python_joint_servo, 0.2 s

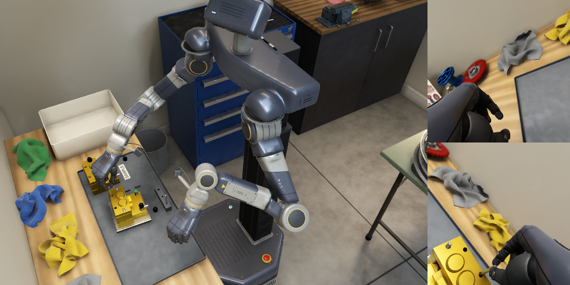R joints 30 45 -69 95 25 -70 29, 545 -49 157, 8 4 -100, 94 34 9, 0, tips 15 38 124, 16 55 126, 6 45 67, -10 41 59, -22 40 54. L joints 83 43 -93 127 18 -90 49, 410 272 175, 1 0 -100, -94 -34 -1, 8, tips 15 -30 124, 15 -63 126, 6 -43 74, -10 -40 66, -21 -39 59. Torso joints 646. Base. Camera 638 915 1272, -34 -62 -71, -88 48 0
right.servo_j([0.525, 0.785, -1.212, 1.656, 0.429, -1.229, 0.501])
right.gripper.move(0.000)
right.move_thumb(0.015, 0.038, 0.124)
right.move_index(0.016, 0.055, 0.126)
right.move_middle(0.006, 0.045, 0.067)
right.move_ring(-0.010, 0.041, 0.059)
right.move_little(-0.022, 0.040, 0.054)
left.servo_j([1.451, 0.754, -1.631, 2.215, 0.313, -1.579, 0.864])
left.gripper.move(0.008)
left.move_thumb(0.015, -0.030, 0.124)
left.move_index(0.015, -0.063, 0.126)
left.move_middle(0.006, -0.043, 0.074)
left.move_ring(-0.010, -0.040, 0.066)
left.move_little(-0.021, -0.039, 0.059)
torso.move(0.646)
base.move(0.000, 0.000, 0.000)

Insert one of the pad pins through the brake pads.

right.servo_j([0.533, 0.754, -1.227, 1.639, 0.403, -1.196, 0.495])
right.move_thumb(0.016, 0.044, 0.123)
right.move_index(0.017, 0.049, 0.124)
right.move_middle(0.006, 0.045, 0.066)
right.move_little(-0.021, 0.040, 0.054)
left.move_thumb(0.015, -0.030, 0.125)
left.move_ring(-0.010, -0.040, 0.065)
